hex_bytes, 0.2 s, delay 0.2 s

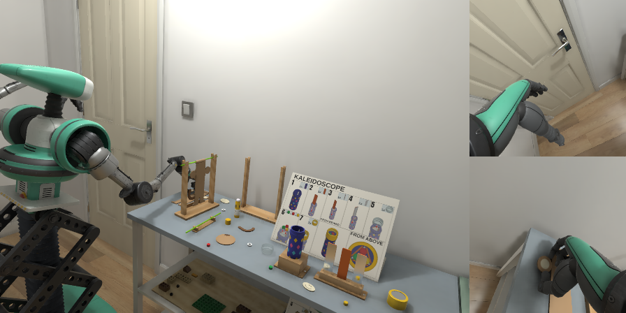R -184 669 1591, 1 100 0, 75 -1 67, 18, tips 17 23 107, 18 68 108, 6 44 66, -10 42 59, -21 40 54. L -890 298 1731, 0 100 0, -57 0 -82, 96, tips 15 12 123, 21 -106 124, 4 -106 125, -13 -107 122, -28 -104 102. Base. Camera 677, 2 27 96, 100 -8 0

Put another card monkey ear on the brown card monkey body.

7E67FF80C8007FF80FD9D800800800800800800800800800800800800800800800800800800800800800000800800800800800800800800800800800800800800800800800800
